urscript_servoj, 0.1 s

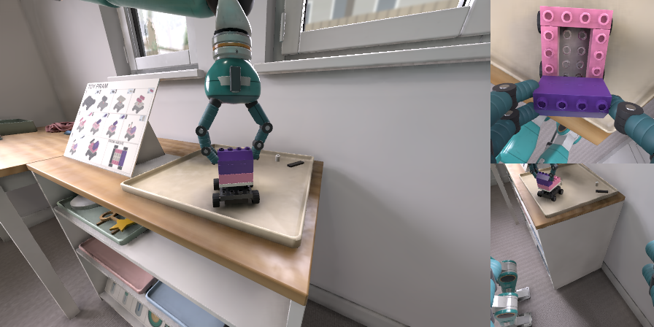R joints 17 68 44 118 128 -89 49, 363 -304 294, 22 82 -52, 97 -23 5, 126, tips 0 -75 146, 12 74 147, -12 74 147. L joints 101 89 -78 130 -82 78 20, 386 249 117, -4 -4 -100, 73 -68 0, 57, tips 0 37 145, 12 -37 146, -12 -37 146. Torso joints 406. Base. Head 38 22. Camera 171 57 212, 73 57 -37, 62 -79 0
servoj([0.2885, 1.1900, 0.7707, 2.0653, 2.2284, -1.5463, 0.8511]) # right
rq_move(0) # right
set_thumb([0.000, -0.075, 0.146]) # right
set_index([0.012, 0.074, 0.147]) # right
set_middle([-0.012, 0.074, 0.147]) # right
servoj([1.7682, 1.5459, -1.3599, 2.2635, -1.4326, 1.3601, 0.3561]) # left
rq_move(139) # left
set_thumb([0.000, 0.037, 0.145]) # left
set_index([0.012, -0.037, 0.146]) # left
set_middle([-0.012, -0.037, 0.146]) # left
set_torso([0.406])
set_base([0.000, 0.000, 0.0000])
set_head([0.6642, 0.3842])

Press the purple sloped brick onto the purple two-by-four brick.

servoj([0.2902, 1.1922, 0.7730, 2.0652, 2.2304, -1.5461, 0.8530]) # right
servoj([1.7508, 1.5422, -1.3711, 2.2671, -1.4537, 1.3420, 0.3597]) # left
rq_move(170) # left
set_thumb([0.000, 0.011, 0.138]) # left
set_index([0.012, -0.014, 0.141]) # left
set_middle([-0.012, -0.015, 0.142]) # left
